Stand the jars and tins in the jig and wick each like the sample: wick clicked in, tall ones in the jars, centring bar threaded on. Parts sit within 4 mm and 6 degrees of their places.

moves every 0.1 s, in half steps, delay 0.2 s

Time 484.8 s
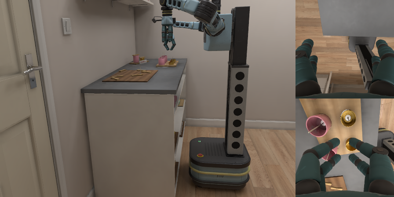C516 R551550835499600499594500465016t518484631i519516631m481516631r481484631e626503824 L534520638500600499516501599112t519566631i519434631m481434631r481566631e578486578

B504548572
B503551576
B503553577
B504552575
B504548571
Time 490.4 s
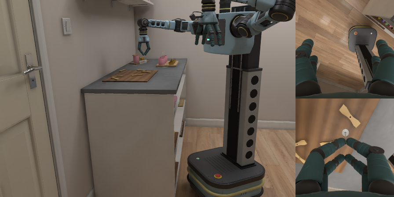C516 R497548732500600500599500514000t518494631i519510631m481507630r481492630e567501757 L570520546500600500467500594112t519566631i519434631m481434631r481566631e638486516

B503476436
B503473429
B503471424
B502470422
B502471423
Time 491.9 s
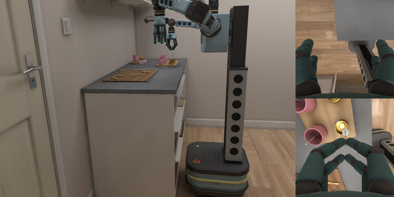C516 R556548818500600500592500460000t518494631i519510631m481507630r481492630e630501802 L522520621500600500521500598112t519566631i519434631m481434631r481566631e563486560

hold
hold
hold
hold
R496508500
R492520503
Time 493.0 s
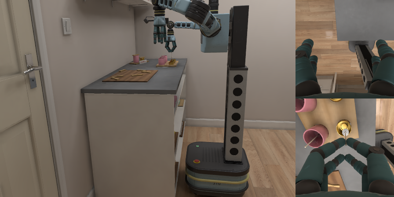C516 R553554818500600499592500460000t518494631i519510631m481507630r481492630e628502802 L521520621500600500521500598112t519566631i519434631m481434631r481566631e563486560

R502546498
R502530498
R502522498
R500514498
hold
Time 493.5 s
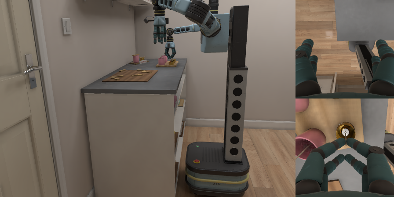C516 R553567819500600500592500460000t518494631i519510631m481507630r481492630e627504802 L522520621500600500521500598112t519566631i519434631m481434631r481566631e563486560

hold
R502498498
hold
hold
Rt500501500i500499500
Rt500499500i500499500
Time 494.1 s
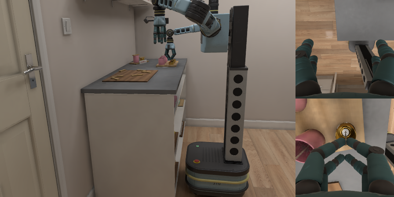C516 R553569818500600500592500460000t518494631i519510631m481507630r481492630e627504802 L521520621500600500521500598112t519566631i519434631m481434631r481566631e563486560

Rt500498500i500502500m500502500r500498500
Rt500496500i500505500m500505500r500495500
Rt500490500i500509500m500508500r500492500
Ri500505500
Rt500494500i500502500
Ri500499500m500502501
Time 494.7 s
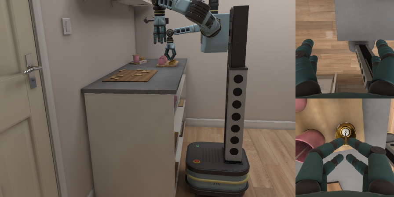C516 R553569818500600500592500460009t518490631i519514631m481511630r481488630e627504802 L521520621500600500521500598112t519566631i519434631m481434631r481566631e563486560

R502492498
R502482498
R500472500r500500501
R496464502
R490468505
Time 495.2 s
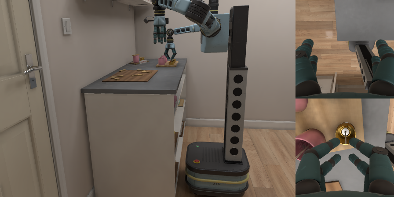C516 R553568818500600500592500460016t518484631i519516631m481516631r481484631e627504802 L521520621500600500521500598112t519566631i519434631m481434631r481566631e563486560

R481478507
R479490506
hold
hold
hold
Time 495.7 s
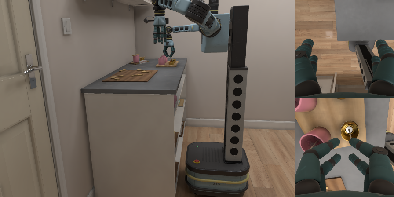C516 R550563820500600499592500460016t518484631i519516631m481516631r481484631e625504803 L521520621500600500521500598112t519566631i519434631m481434631r481566631e563486560

hold
R502500498
R502504498
R502506498
R502506498
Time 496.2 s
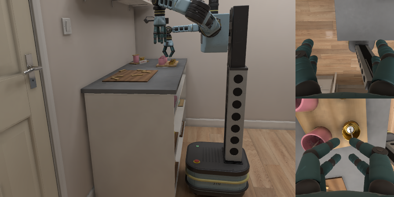C516 R549563820500600500592500460016t518484631i519516631m481516631r481484631e624505803 L522520621500600500521500598112t519566631i519434631m481434631r481566631e563486560

R504508498
R506510496
R506512496
R504514496
Ri500502501
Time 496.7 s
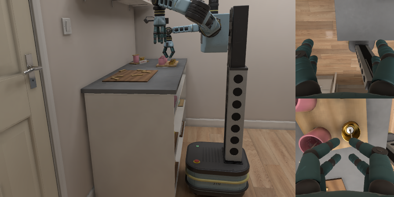C516 R549565820500600500592500460016t518484631i519515631m481516631r481484631e624505803 L521520621500600500521500598112t519566631i519434631m481434631r481566631e563486560

Ri500504502
hold
Ri500506503
R500498502i500507503
R498490504i500508504
R500484502
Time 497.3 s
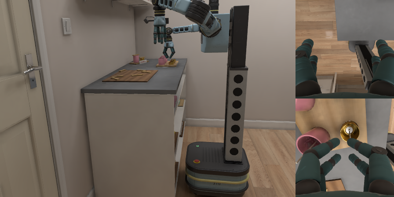C516 R550566819500600500592500460012t518484631i519512629m481516631r481484631e624505803 L522520620500600500521500598112t519566631i519434631m481434631r481566631e563486560

R506482498i500506503
R517486491i500503501
R525494488i500498499
R523512488i500496498
R517528493
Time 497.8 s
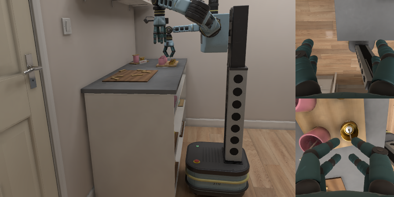C516 R550563819500600500592500460020t518484631i519520633m481516631r481484631e625504803 L521520621500600500521500598112t519566631i519434631m481434631r481566631e563486560

R508536497
R504534498
R502522498
hold
hold
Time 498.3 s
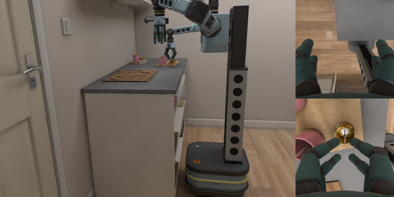C516 R553569818500600500592500460017t518484631i519516631m481516631r481484631e628503802 L521520621500600500521500598112t519566631i519434631m481434631r481566631e563486560

hold
Rt500506500i500494500m500494500r500506500
hold
Rt500506500i500494500m500494500r500506500
Rt500506500i500494500m500494500r500506500
Rt500506500i500494500m500494500r500506500
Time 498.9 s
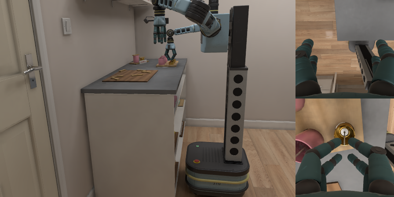C516 R553570818500600500592500460009t518488632i519513631m481512631r481488632e628504802 L521520621500600500521500598112t519566631i519434631m481434631r481566631e563486560

Rt500505500i500494500m500495500r500505500
Rt500503498i500495497m500495497r500505497
R502496498i500494497
R502492498
Rm500496498
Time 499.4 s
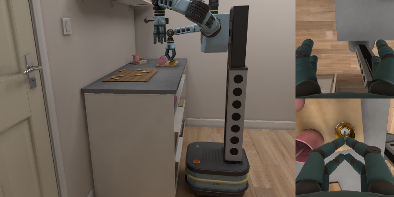C516 R553570818500600500592500460000t518493632i519508632m481507632r481493632e628504802 L521520621500600500521500598112t519566631i519434631m481434631r481566631e563486560

Ri500496498
hold
hold
R500502500
R500506500
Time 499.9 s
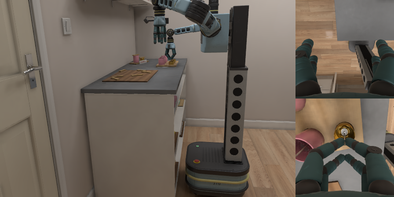C516 R553569818500600500592500460000t518493631i519508631m481506630r481493630e628503802 L521520621500600500521500598112t519566631i519434631m481434631r481566631e563486560

hold
hold
R502500498
hold
hold
Rt500501499i500498499m500498499r500502499
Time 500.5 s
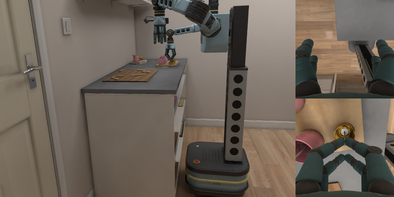C516 R553570818500600500592500460000t518493631i519508631m481506630r481494630e627504802 L521520621500600500521500598112t519566631i519434631m481434631r481566631e563486560

Rt500499500i500501500m500499500r500499500
Rt500498500i500502500m500502500r500498500
Rt500496500i500504500m500505500r500496500
Rt500493500i500507500m500508500r500493500
Rm500507500
Rm500505500r500495500
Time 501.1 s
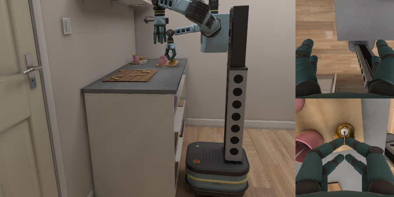C516 R553570818500600500592500460005t518490631i519510631m481509631r481491631e627504802 L521520621500600500521500598112t519566631i519434631m481434631r481566631e563486560

Rt500498500
R502494498m500502500
R502486498
R502476498
R502464498
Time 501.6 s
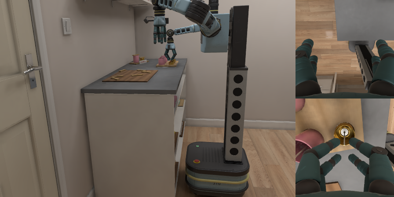C516 R553569818500600500592500460015t518484631i519516631m481515631r481485631e628504802 L521520621500600500521500598112t519566631i519434631m481434631r481566631e563486560

R502460498
R502462500
R502472500
hold
hold
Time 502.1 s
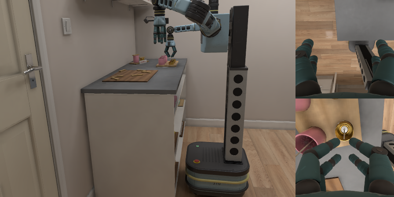C516 R553563818500600500592500460016t518484631i519516631m481516631r481485631e628503802 L521520621500600500521500598112t519566631i519434631m481434631r481566631e563486560

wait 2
R502498498t500497501i500503501m500502501r500497501
Rt500486504i500515503m500514504r500485504
Rt500468504i500533504m500532504r500467504
Rt500458500i500540500m500543500r500457500
Rt500466497i500538497m500538497r500462497
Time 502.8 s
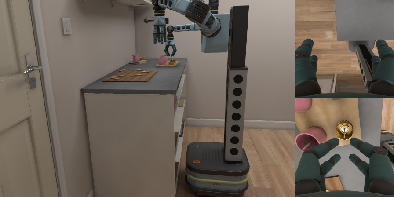C516 R553562818500600500592500460023t518480632i519519632m481519632r481481632e628503802 L521520621500600500521500598112t519566631i519434631m481434631r481566631e563486560

Rt500479496
hold
hold
Rt500499499
R500492498t500511499i500489499m500489499r500511499
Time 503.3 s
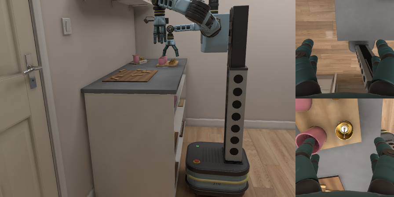C516 R553562818500600500592500460112t518435632i519564632m481564632r481436632e628503802 L521520621500600500521500598112t519566631i519434631m481434631r481566631e563486560

R498478496500498500500r500511500
R491466491500494500500t500511499i500490499m500489499r500511499
R481460482500488500500t500512500i500490500m500489500r500511500
R462466469500478500500t500513496i500488499m500488497r500511499
R445478456500468500500t500513491i500488496m500488493r500512495
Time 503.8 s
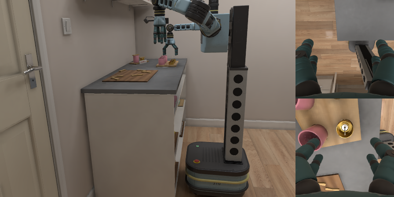C516 R553559818500600500592500461094t518445631i519555631m481555631r481445631e628503802 L521520621500600500521500598112t519566631i519434631m481434631r481566631e563486560

R430488444500460500500t500517484i500489490m500486487r500512489
R423496438500454500500t500514484i500483482m500484483r500517482
R419498433500452500500t500511488i500485484m500486486r500514484e420518500
R419498433500452502500t500508493i500488488m500490490r500511488e420518494
R419498433500452502500t500508497i500492492m500491494r500508493e417516489
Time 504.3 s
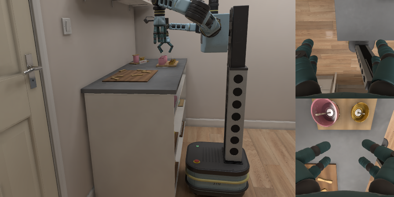C516 R540555808500600500599500486048t519471614i519534620m481533618r481466619e618506803 L521520621500600500521500598112t519566631i519434631m481434631r481566631e563486560

R419498433500452502500t500503498i500492495m500492496r500508496e417514485
R419498433500452502500t500504499i500496498m500498498r500502498e411516479
R419498435502452502500i500498499m500497499r500502499e412512475
R419498433500452502500i500498499m500498499r500502499
R419498433502452502500t500501499i500497498m500496498r500504498
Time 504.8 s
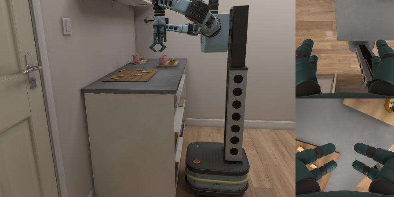C516 R523554794500600499598500520027t518479609i519522609m481522609r481477609e600509801 L521520621500600500521500598112t519566631i519434631m481434631r481566631e563486560

R419496433500452502500i500498499m500499499r500502499
R419498435500452502500t500500501i500499500m500500501r500501500
R419498435500452502500t500500501i500500501
R419498435502452502500
R421498436502454502500
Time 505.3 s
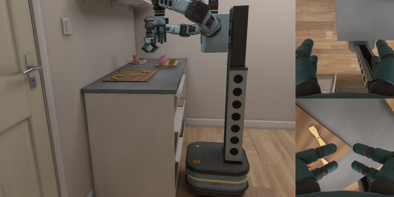C516 R508554782500600499587500549024t518480608i519520608m481520608r481480608e583511793 L521520621500600500521500598112t519566631i519434631m481434631r481566631e563486560

R423498438502454502500
R434498447500460502500
R451498460500470502500
R470498476500482502500
hold
